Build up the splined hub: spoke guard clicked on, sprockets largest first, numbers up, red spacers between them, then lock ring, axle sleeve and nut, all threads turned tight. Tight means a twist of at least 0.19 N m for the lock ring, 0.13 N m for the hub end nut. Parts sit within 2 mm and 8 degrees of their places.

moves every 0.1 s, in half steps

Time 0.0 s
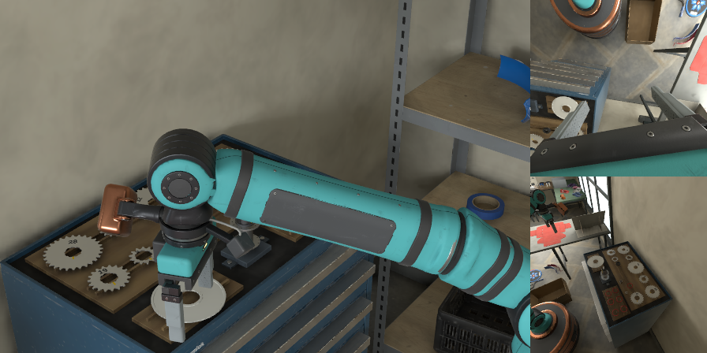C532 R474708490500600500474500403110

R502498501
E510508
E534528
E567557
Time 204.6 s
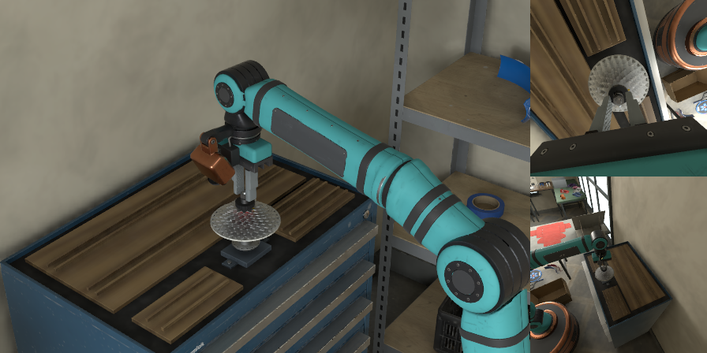C532 R489738613500600500575500434025

R502498496500372500500
R502496496500392500500
R501496497500422500500
R502496498500456500500
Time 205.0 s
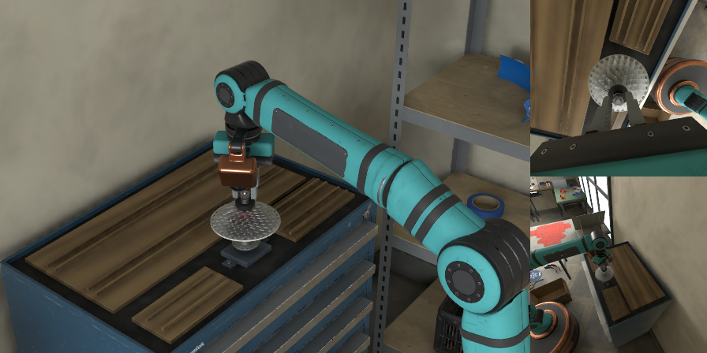C532 R489738612500600500600500493025

hold
hold
hold
hold
R502498496500500500475
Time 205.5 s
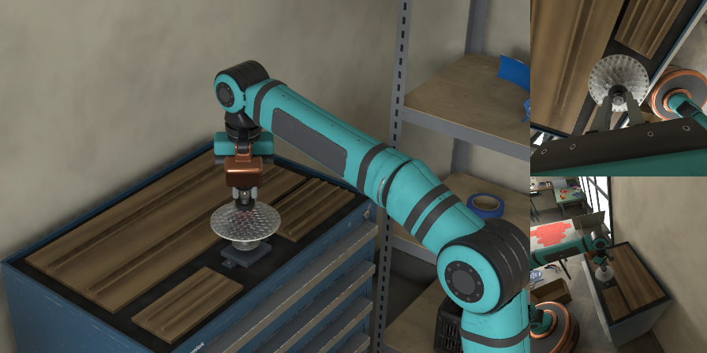C532 R489738613500600500600500501025

hold
hold
hold
R502498498500514500500
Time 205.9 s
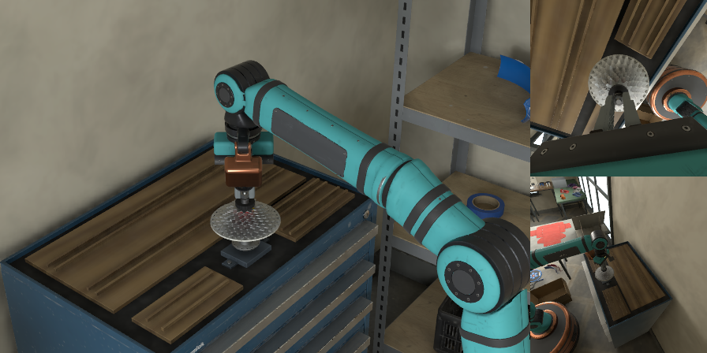C532 R489738613500600500600500501016

R502498498500536500500
R502498498500568500500
R502498498500600500500
R502498498500622500500
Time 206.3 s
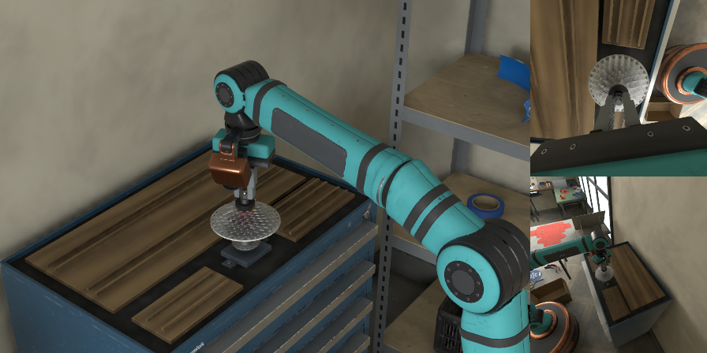C532 R489738613500600500592500461016

R501498497500634500500
R503498496500638500500
R502498496500638500500
R503498497500638500500
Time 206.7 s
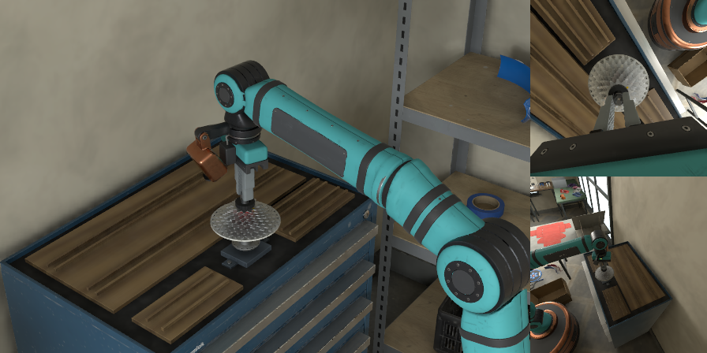C532 R489738613500600500538500407016

R502498496500638500500
R503498497500640500500
R502498498500640500500
R502498498500640500500
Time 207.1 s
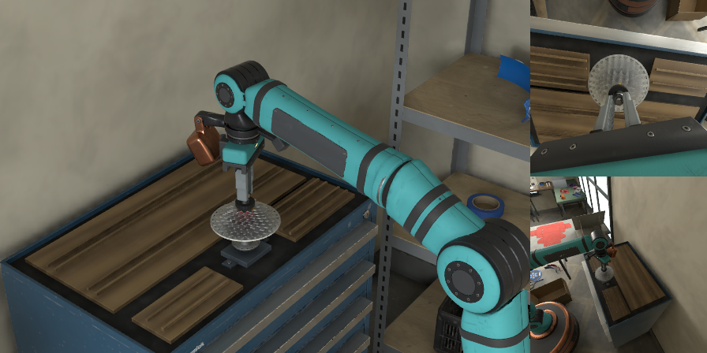C532 R489738612500600500460500408016

R501498497500638500500
R501498497500638500500
R502498499500638500500
R502498497500640500500
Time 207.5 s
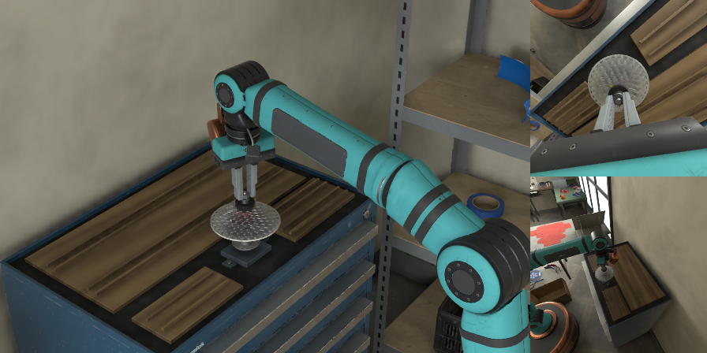C532 R489738612500600500406500465016

R501498498500640500500
R502498499500640500500
R502498498500638500500
R502498498500638500500
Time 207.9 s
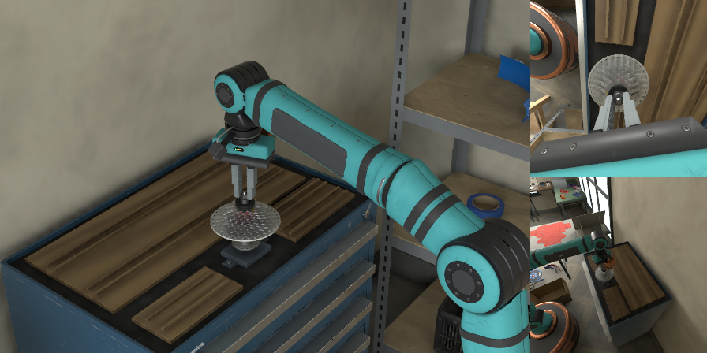C532 R489738612500600500410500543016

R501498497500640500500
R503498498500640500500
R503498497500640500500
R502498497500638500500
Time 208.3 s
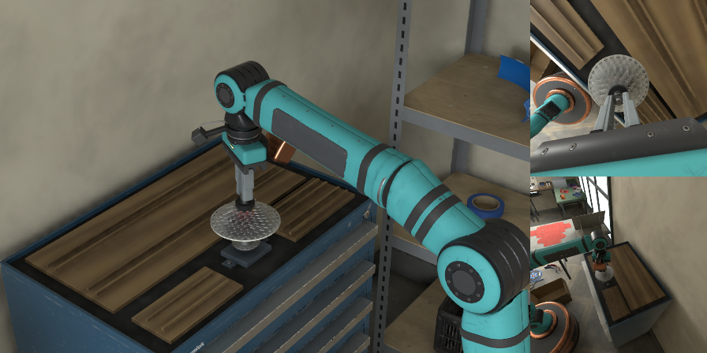C532 R489738612500600500468500595016

R503498497500638500500
R503498497500628500500
R502498498500610500500
R502498498500578500500
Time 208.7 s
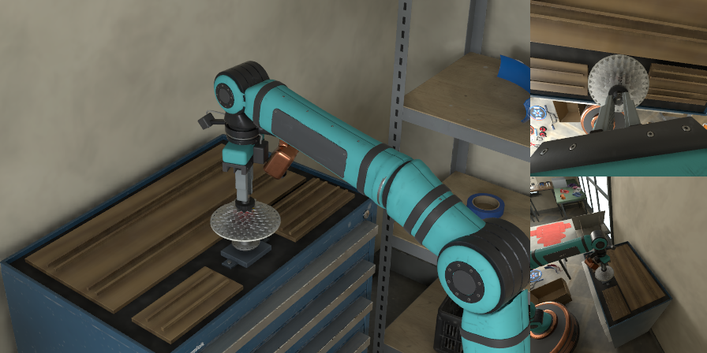C532 R489738613500600501531500595016

R503498497500544500500
hold
hold
hold
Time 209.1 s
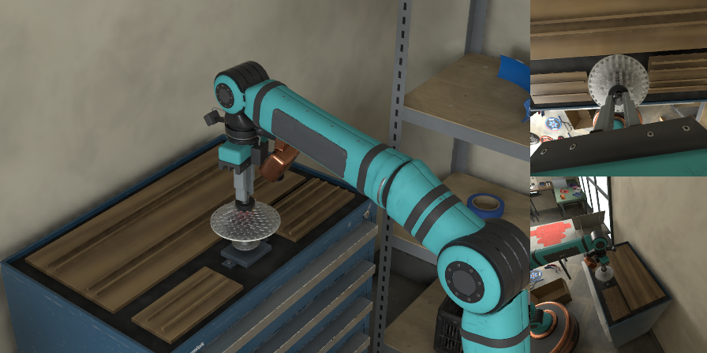C532 R489738613500600500549500587016

hold
R501496497500500500500
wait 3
R503496496500500500510
R503496496500500500509
hold
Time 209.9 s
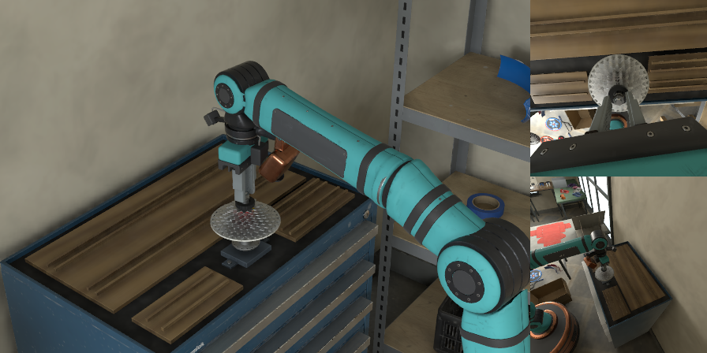C532 R489738612500600500549500587025

R501498497
R502498499500498500500
R502498499500480500500
R503498498500454500500
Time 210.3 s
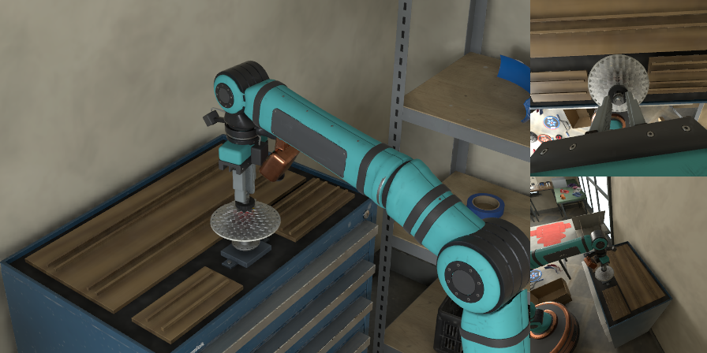C532 R489738613500600500544500590025

R503498496500420500500
R501496497500392500500
R501496498500374500500
R502496498500366500500
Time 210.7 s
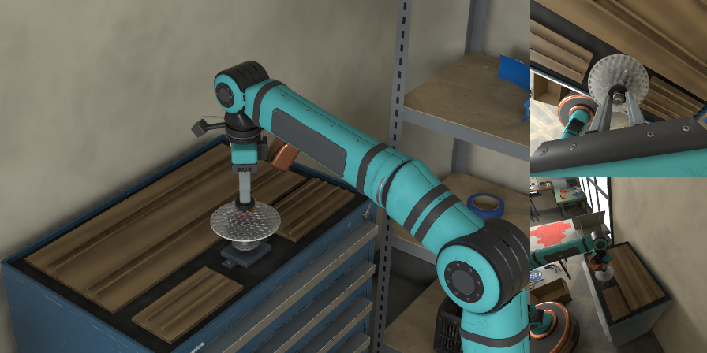C532 R489738613500600500485500599025

R502498496500362500500
R501498496502360500500
R502498496502360501500
R502496497502362501500
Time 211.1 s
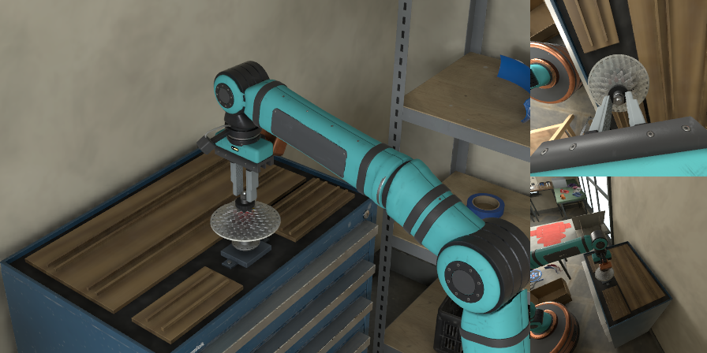C532 R489738612500600500425500566025

R503496497500362500500
R501496497500362500500
R501498497500360500500
R502498498500360500500
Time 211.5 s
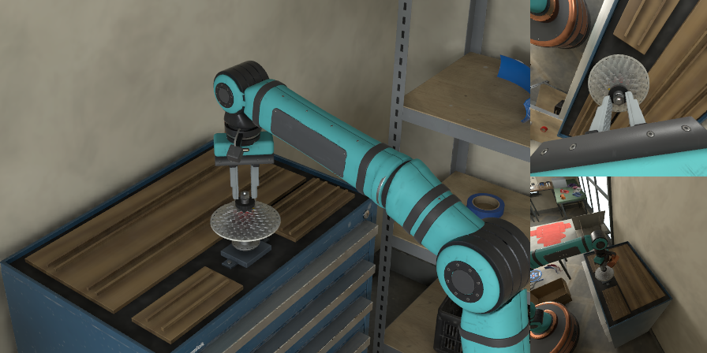C532 R489738612500600500402500482025

R502498498500360500500
R501496498502362501500
R501496498502362501500
R503496497500362500500
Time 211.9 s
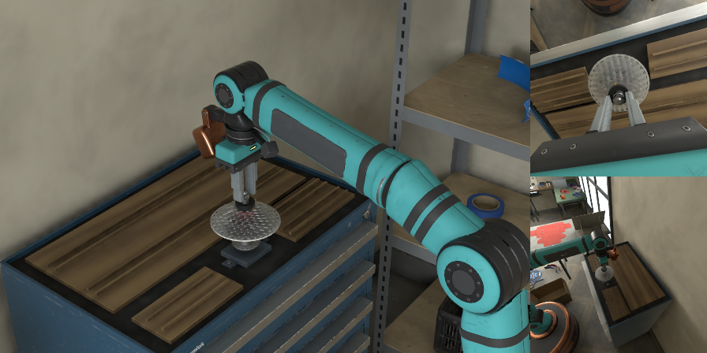C532 R489738613500600500436501423025

R502498496500360500500
R501498497500360500500
R501498498500360500500
R502496498500362500500
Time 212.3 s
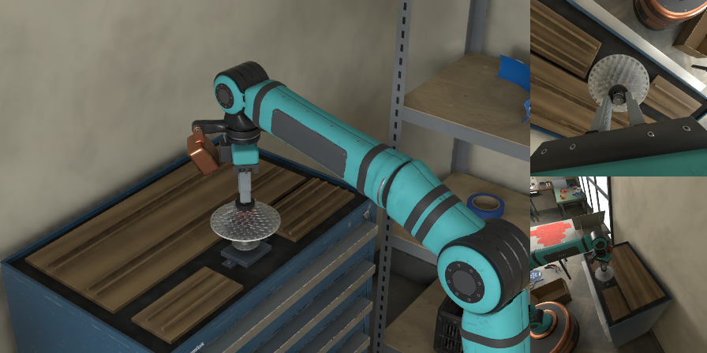C532 R489738612500600501521501402025

R502496498498362500500
R503496497498362499500
R502498497500362500500
R501498496500362500500
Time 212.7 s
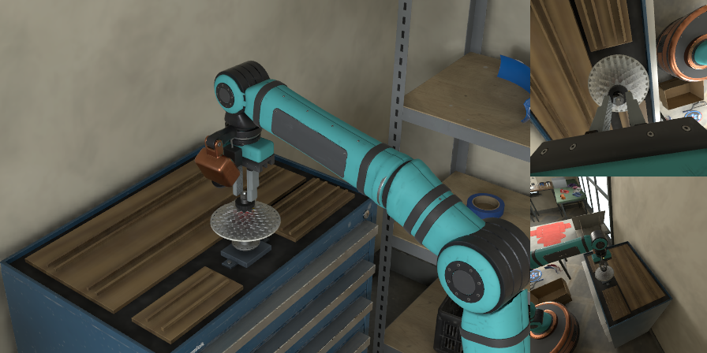C532 R489738613500600500579500438025

R500498497500376500500
R501498497500398500500
R502498499500434500500
R502496498500464500500
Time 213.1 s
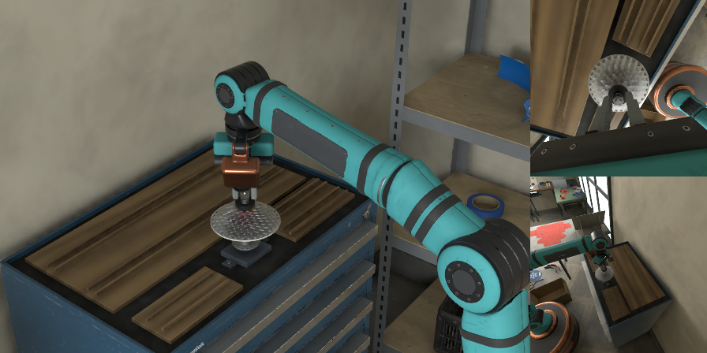C532 R489738613500600500600500498025

hold
hold
hold
R502496496500502500475
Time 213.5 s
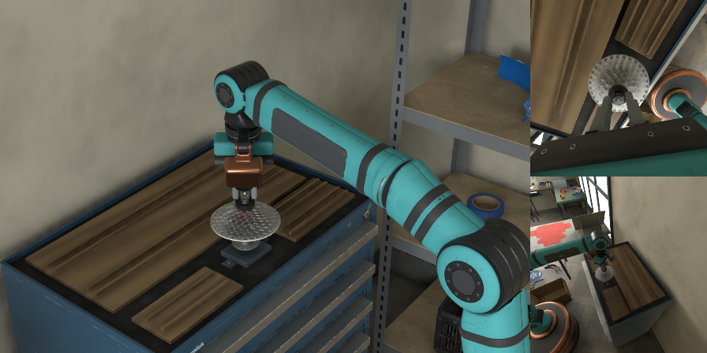C532 R489738613500600500600500502025

hold
hold
hold
hold
R502498498500518500500
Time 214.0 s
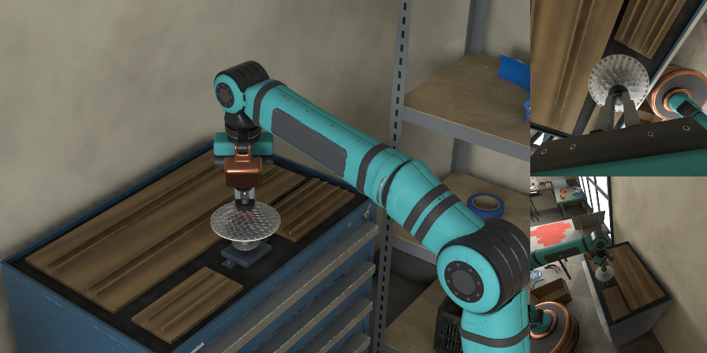C532 R489738612500600500600500501016

R502498498500544500500
R502498498500580500500
R502498498500608500500
R502498498500628500500
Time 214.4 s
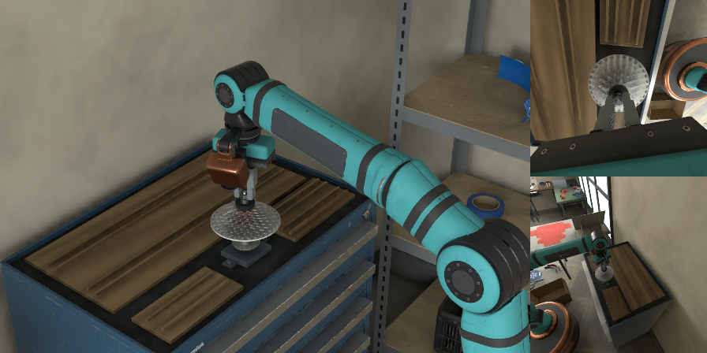C532 R489738612500600500590500456016

R501498497500636500500
R502498496500638500500
R503498497500638500500
R502498497500638500500
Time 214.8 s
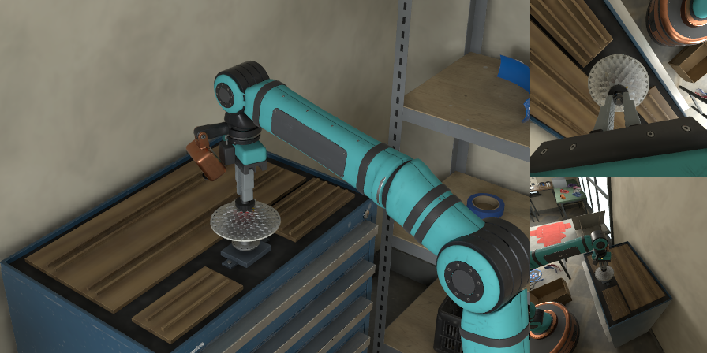C532 R489738612500600500532500405016

R502498496500640500500
R503498497500640500500
R502498498500640500500
R502498498500638500500
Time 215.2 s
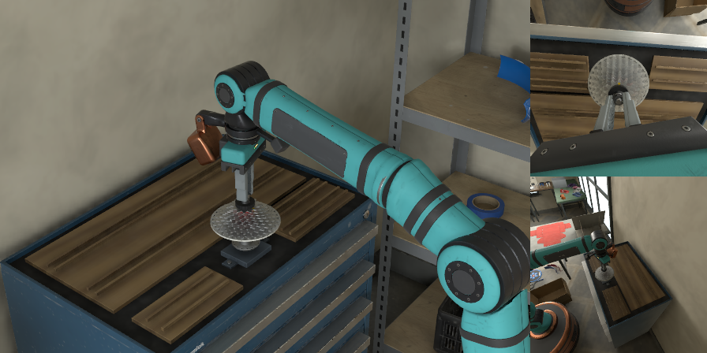C532 R489738612500600500463500407016

R501498497500638500500
R502498496500638500500
R503498497500640500500
R502498497500640500500
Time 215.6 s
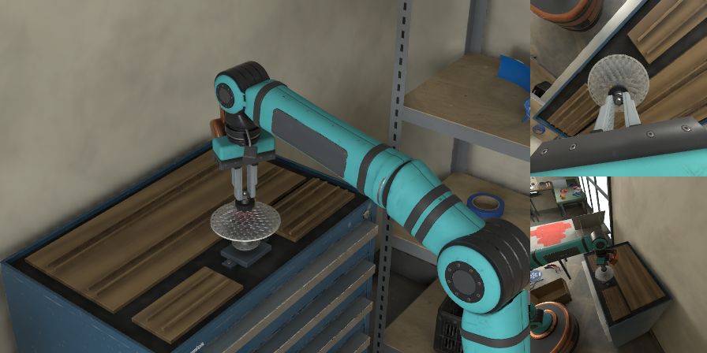C532 R489738612500600500404500471016

R502498496500640500500
R502498498500638500500
R502498498500638500500
R502498498500638500500
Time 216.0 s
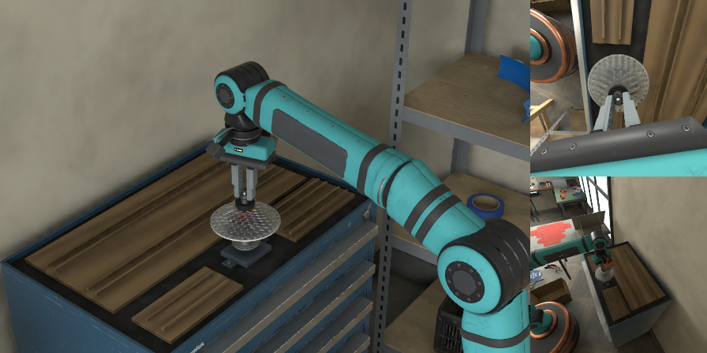C532 R489738612500600500412500548016

R503498497500640500500
R502498496500640500500
R503498497500640500500
R502498497500638500500
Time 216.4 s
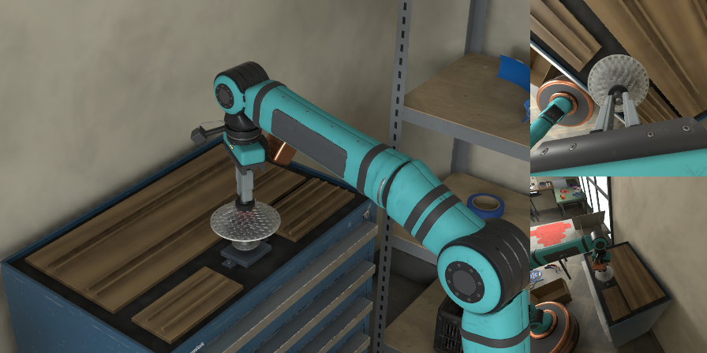C532 R489738612500600501464499593016

R503498497500638500500
R502498498500622500500
R502498498500602500500
R502498498500568500500
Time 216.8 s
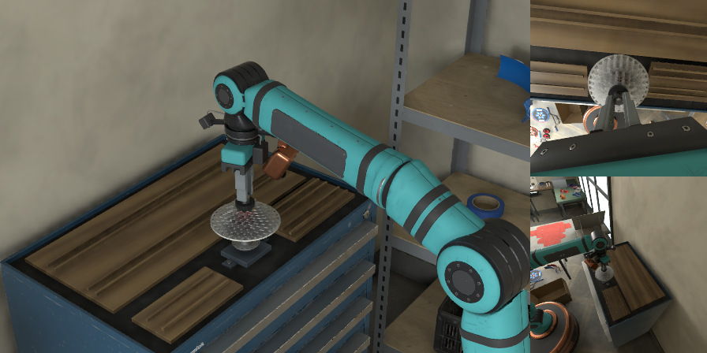C532 R489738612500600500535500594016

hold
hold
hold
hold
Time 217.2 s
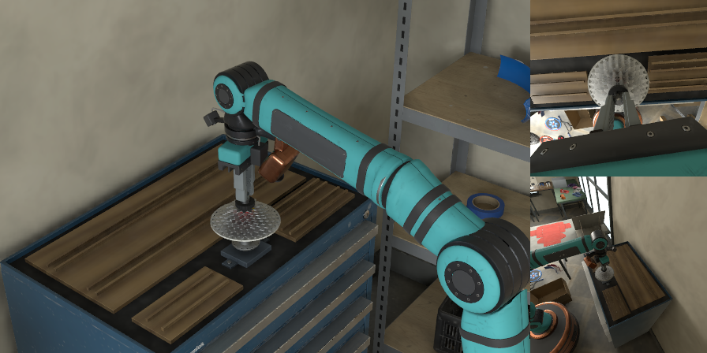C532 R489738612500600500549500587016

R503496496500500500510
R503496496500500500509
hold
hold
hold
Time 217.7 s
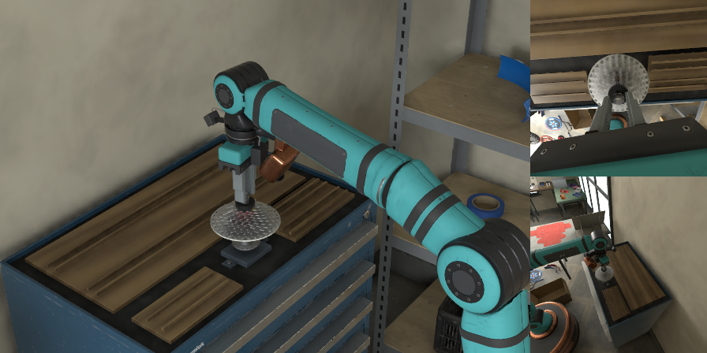C532 R489738612500600500549500587025

R501498497500480500500
R502498499500456500500
R502498499500420500500
R501498497500392500500
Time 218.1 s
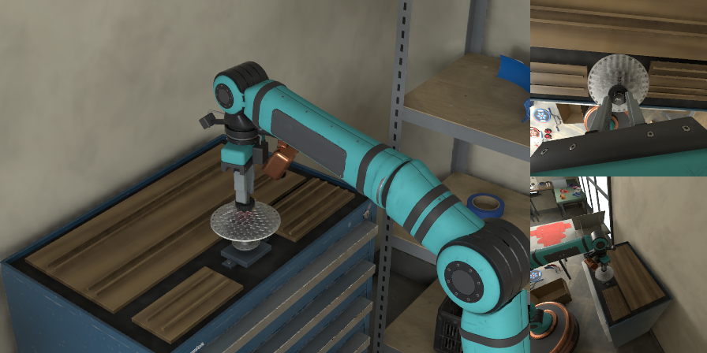C532 R489738613500600500530500595025

R501496497500374500500
R501496496500366500500
R502496496500362500500
R503498497500360500500
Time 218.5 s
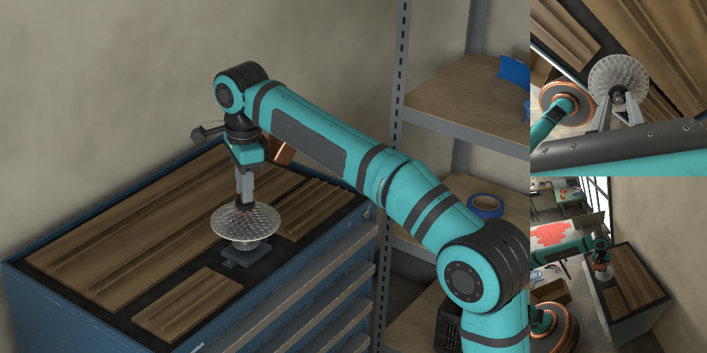C532 R489738612500600500457500590025

R502498496500360500500
R501498498502360501500
R500496497501362501500
R501496497501362502500
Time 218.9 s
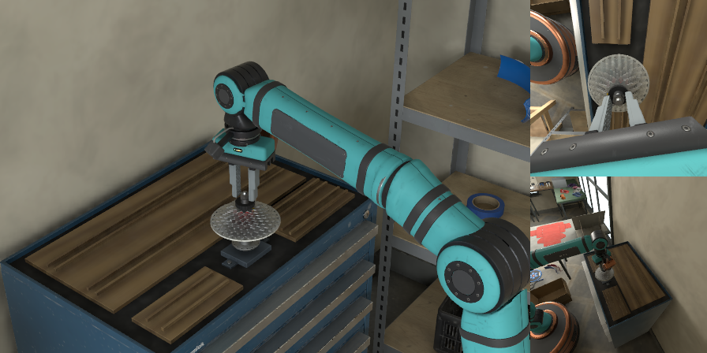C532 R489738613500600500409500541025

R501496497500362500500
R502498498500360500500
R502498498500360500500
R503498497500360500500
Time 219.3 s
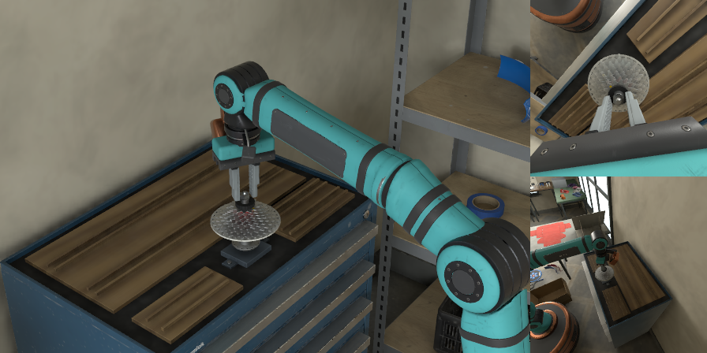C532 R489738613500600500411500454025

R502496496500362500500
R503496497500362500500
R502496499500362500500
R502498499500362500500
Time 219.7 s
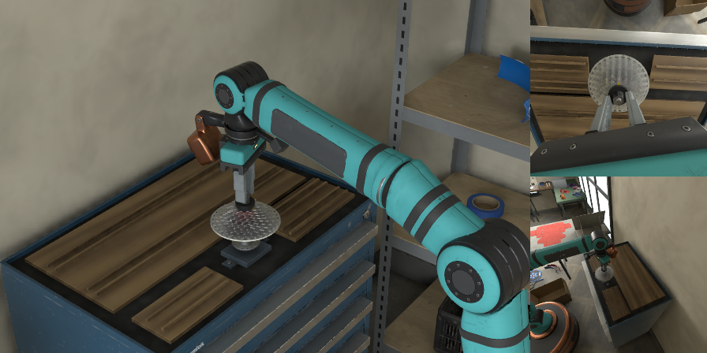C532 R489738612500600500471500404025

R501498498500360500500
R502498496500360500500
R502496496500360500500
R503496497500362500500
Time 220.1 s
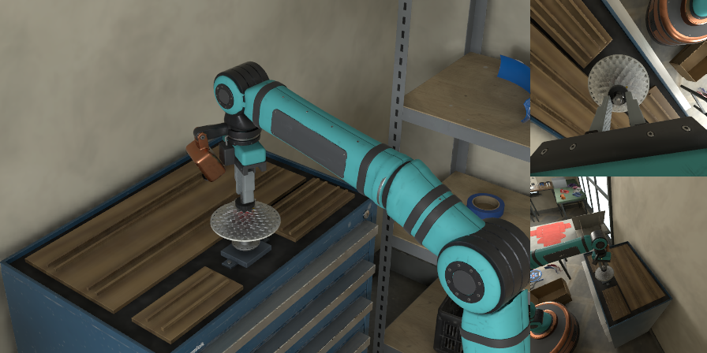C532 R489738612500600500548500413025

R501496498500362500500
R501498498500362500500
R500498497500378500500
R501498497500398500500
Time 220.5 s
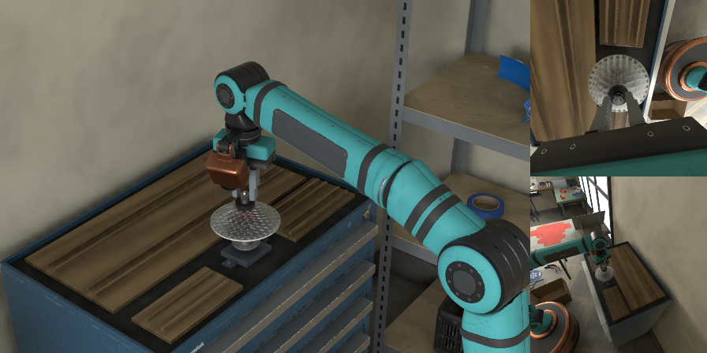C532 R489738613500600500596501472025

R501496498500434500500
R502496498500464498500
hold
hold
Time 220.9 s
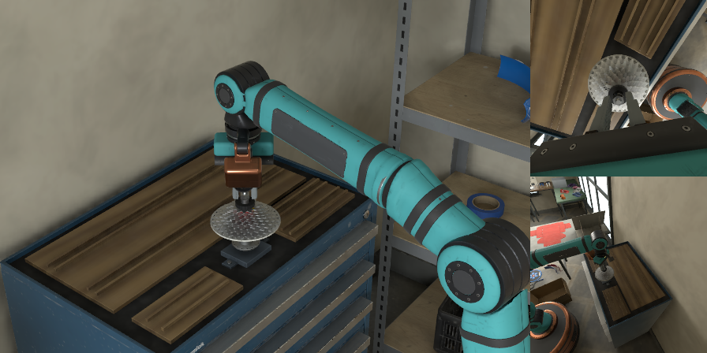C532 R489738613500600500600500501025

hold
R502498496500500500475
hold
hold
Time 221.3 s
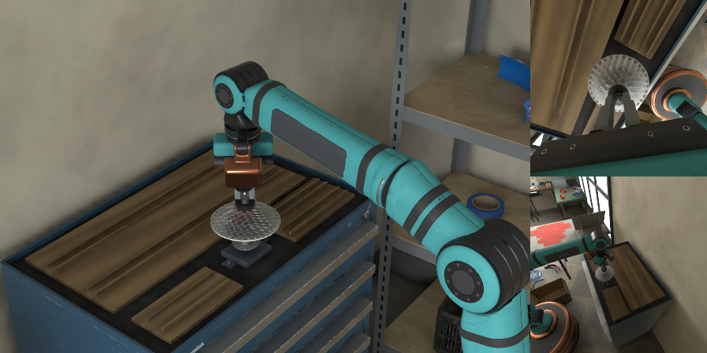C532 R489738612500600500600500501016

hold
R502498498500502500500
R502498498500520500500
R502498498500546500500
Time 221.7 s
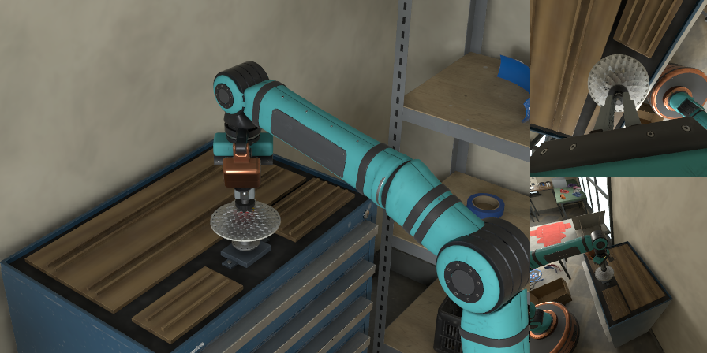C532 R489738612500600500600500499016

R502498498500580500500
R502498498500608502500
R502498498500626502500
R501498497501634502500
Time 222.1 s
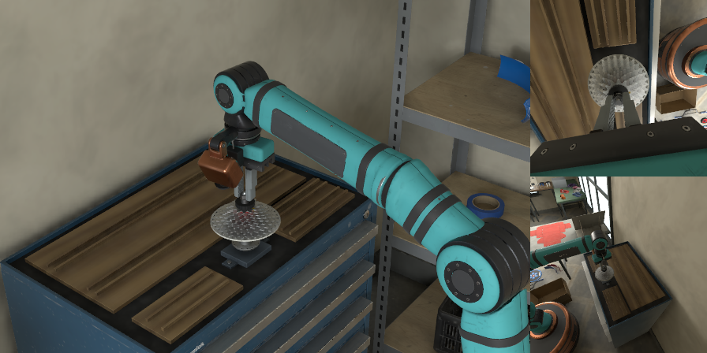C532 R489738612500600500580500439016

R502498496501638502500
R503498497500638500500
R502498497500640500500
R503498497500640500500
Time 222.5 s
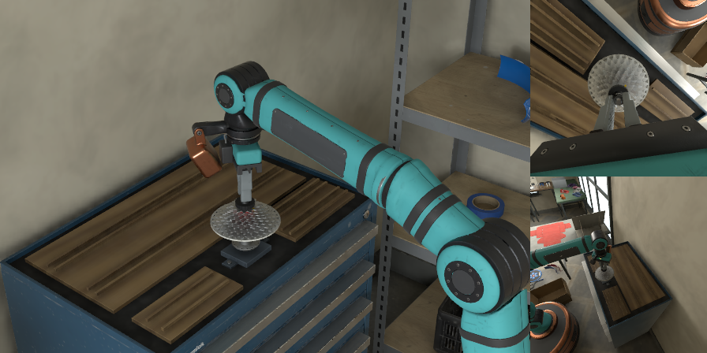C532 R489738612500600500512500401016

R503498497500640500500
R502498498500638500500
R502498498500638500500
R503498497500638500500
